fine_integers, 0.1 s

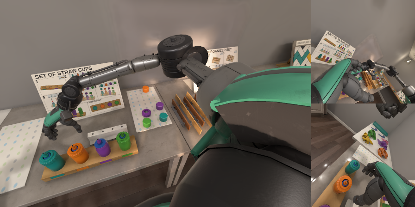R 514 -8 180, -1 -1 -100, 45 89 -1, 75, tips 15 2 124, 21 92 125, 4 92 125, -13 93 121, -27 94 107. L 465 155 387, -60 -80 -4, -80 60 1, 82, tips 15 2 125, 21 -95 125, 4 -95 125, -12 -96 122, -27 -96 106. Base. Head -44 42. Camera 66 -58 614, 52 -52 -68, -70 -72 1
51409,-846,17984,-7200,-30537,119,7528,1477,184,12429,2150,9229,12531,406,9195,12495,-1287,9306,12116,-2749,9432,10731,46501,15502,38750,7508,-14829,7111,8234,1477,214,12456,2125,-9498,12549,417,-9541,12539,-1229,-9554,12151,-2744,-9630,10640,0,0,0,-7731,7412

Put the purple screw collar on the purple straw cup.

51111,-6255,17021,-7174,-30503,162,7614,1483,117,12426,2145,9250,12529,410,9249,12496,-1284,9327,12115,-2741,9459,10740,46517,15503,38766,7505,-14830,7110,8225,1485,162,12457,2121,-9515,12546,423,-9503,12535,-1221,-9530,12166,-2731,-9653,10674,11,2,1,-7711,7412
